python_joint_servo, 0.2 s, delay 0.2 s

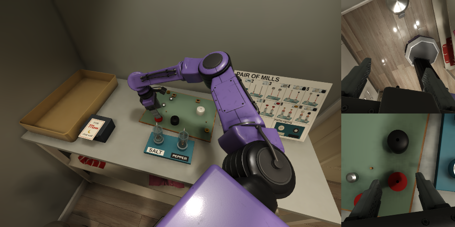R joints 103 42 52 77 -48 -101 12, 533 -364 90, -24 -25 -94, -74 67 1, 61. L joints 170 -17 -49 100 51 -104 -17, 364 434 458, 0 0 -100, 0 -100 0, 94. Torso joints 831. Base. Head -43 50. Camera 107 -53 684, 47 -44 -76, -69 -73 0
right.servo_j([1.802, 0.740, 0.903, 1.339, -0.830, -1.768, 0.211])
right.gripper.move(0.061)
left.servo_j([2.962, -0.295, -0.855, 1.751, 0.897, -1.811, -0.303])
left.gripper.move(0.094)
torso.move(0.831)
base.move(0.000, 0.000, 0.000)
head.move(-0.755, 0.864)

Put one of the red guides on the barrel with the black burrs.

right.servo_j([1.738, 0.716, 0.900, 1.291, -0.885, -1.680, 0.159])
